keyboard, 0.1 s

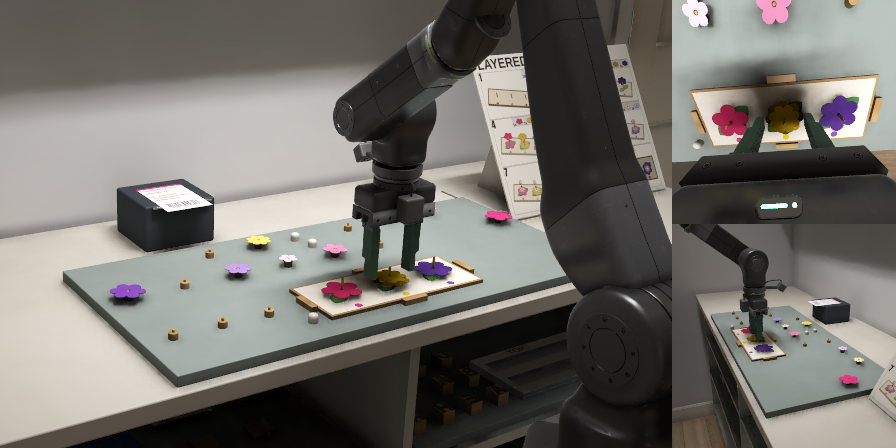R 105 547 1361, 0 100 0, 82 1 58, 57. Base. Camera 597, 2 34 94, 100 -5 0

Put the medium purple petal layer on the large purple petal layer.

> a7 r8 s2
